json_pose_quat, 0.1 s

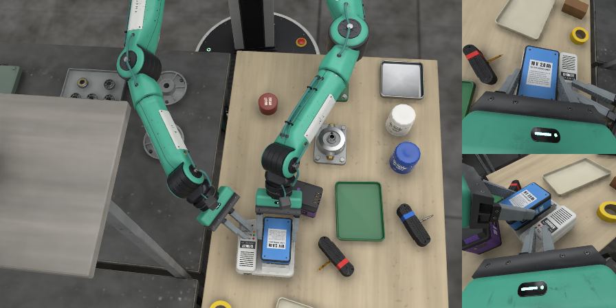R 913 -44 69, 53 66 -53, 79 -62 1, 14. L 930 38 83, 69 -9 -72, -13 -99 0, 75. Camera 1229 27 1318, -39 -7 -92, 3 100 -9
{"right": {"position": [0.913, -0.044, 0.069], "rotation": [0.209, -0.786, -0.385, -0.436], "gripper": 0.014}, "left": {"position": [0.930, 0.038, 0.083], "rotation": [0.025, 0.926, -0.060, 0.372], "gripper": 0.075}}

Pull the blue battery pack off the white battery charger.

{"right": {"position": [0.913, -0.045, 0.035], "rotation": [0.197, -0.801, -0.385, -0.413]}, "left": {"position": [0.913, 0.039, 0.082], "rotation": [0.028, 0.927, -0.069, 0.367], "gripper": 0.065}}
